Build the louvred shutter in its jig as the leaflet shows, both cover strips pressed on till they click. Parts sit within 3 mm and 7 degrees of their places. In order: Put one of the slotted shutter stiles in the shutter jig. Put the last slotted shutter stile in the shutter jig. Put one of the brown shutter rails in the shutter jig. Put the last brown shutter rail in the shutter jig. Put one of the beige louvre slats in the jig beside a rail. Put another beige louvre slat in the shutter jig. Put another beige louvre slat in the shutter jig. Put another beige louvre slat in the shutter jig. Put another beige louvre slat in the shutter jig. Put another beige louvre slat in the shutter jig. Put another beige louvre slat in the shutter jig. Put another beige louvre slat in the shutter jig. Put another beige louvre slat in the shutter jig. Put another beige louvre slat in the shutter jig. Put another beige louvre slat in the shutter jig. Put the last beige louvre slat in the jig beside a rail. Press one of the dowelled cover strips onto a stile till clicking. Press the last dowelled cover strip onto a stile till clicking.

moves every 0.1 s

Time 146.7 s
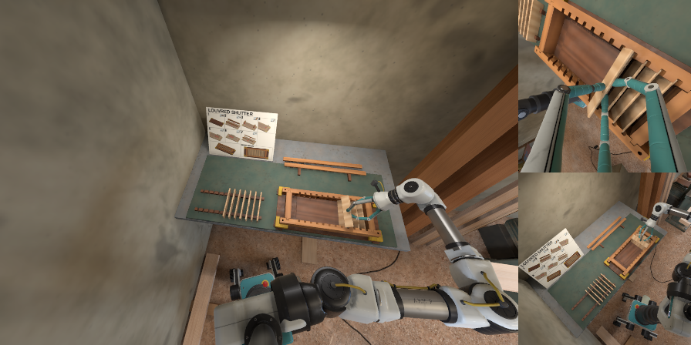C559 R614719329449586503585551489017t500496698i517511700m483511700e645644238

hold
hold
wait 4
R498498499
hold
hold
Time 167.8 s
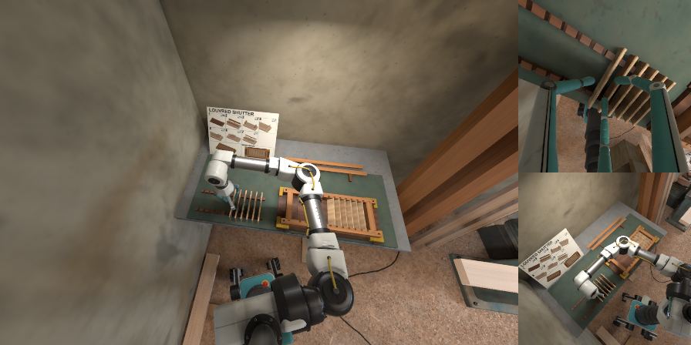C559 R467726345508600499599491486046t500471699i525515699m474515700e550660342

hold
hold
R499507499
R499515499
R499520499
R499519499
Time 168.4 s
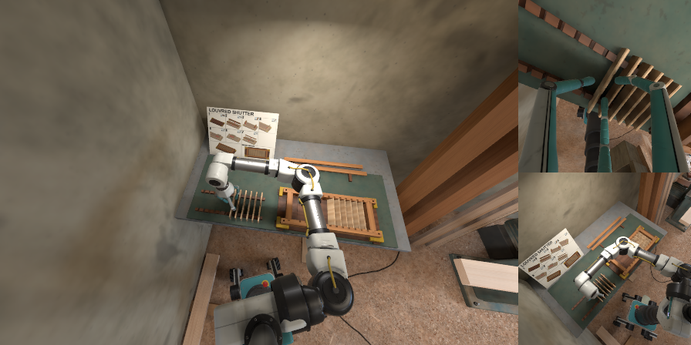C559 R467731345508600499599492486046t500471699i525515699m474515700e550662342

R499513498
hold
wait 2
R500499499
hold
Rt500511501i492495500m509495500
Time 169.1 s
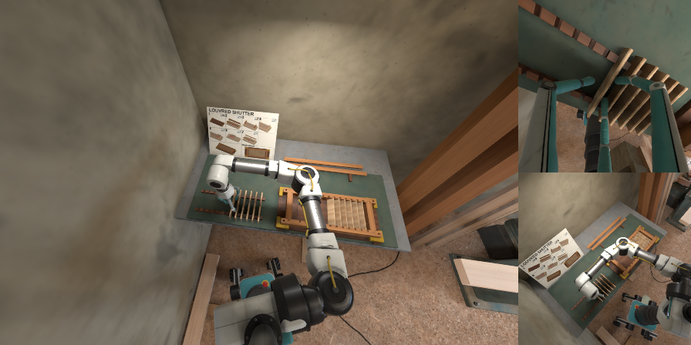C559 R467734345508600499599492486046t500471699i525515699m474515700e550663341

hold
Rt500512501
Rt500514499
Rt500514498
hold
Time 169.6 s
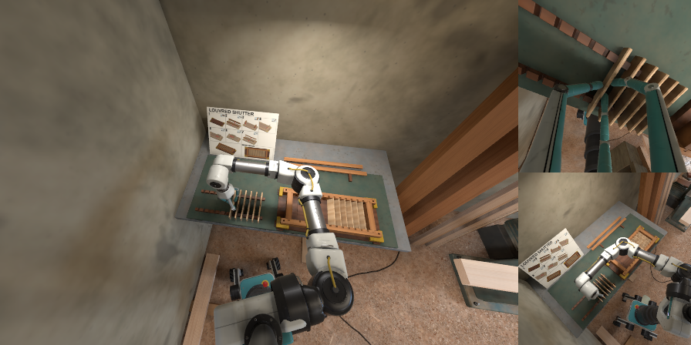C559 R467734345508600499599492486019t500492700i517510699m483510700e550663341

Rt500505499
Rt500507498m499499499
Rt500509497i500497500m499498499
Rt500510497m499497499
Rt500510496i499494500m500495499
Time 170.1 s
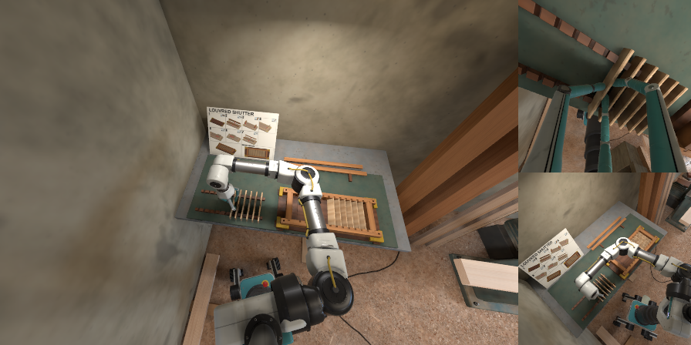C559 R467734345508600499599492486018t500496699i518512700m482512699e550663341

Rt500510496i499493499m500493499
Ri499491499m501491499
hold
R499497499
R499489499
